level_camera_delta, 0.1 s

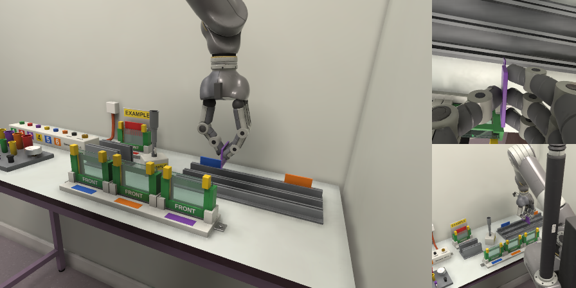R 35 182 576, 9 100 -2, 96 -9 -26, 0, tips 0 -13 176, 30 10 178, 0 11 178, -30 10 178. Camera 328, 2 30 95, 100 -7 0

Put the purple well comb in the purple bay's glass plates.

R480492477500456500499t500511495i500493497m500496498r500494498
